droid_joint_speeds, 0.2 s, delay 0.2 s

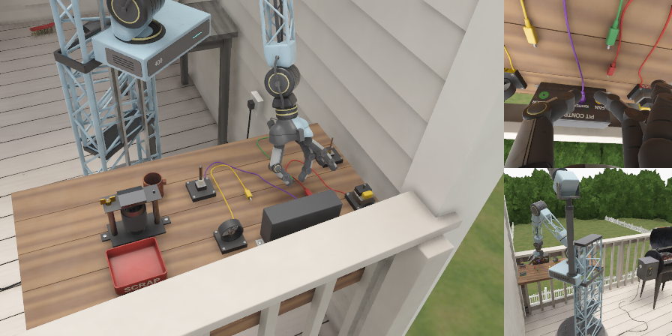R joints -12 38 -21 123 -16 -3 -45, 698 -124 958, 38 -23 -90, 52 86 0, 21, tips 0 -23 175, 30 112 167, 0 21 178, -30 111 167. Torso joints 604. Camera 1028 -1056 1937, -32 64 -70, 86 51 7

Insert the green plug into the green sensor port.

[-0.39, 0.01, -0.18, 0.35, -0.02, -0.41, -0.14, 0.84, 0.000, -0.007, -0.001, 0.000, 0.000, 0.000, 0.000, 0.000, 0.000, 0.000, 0.000, 0.000, 0.000]
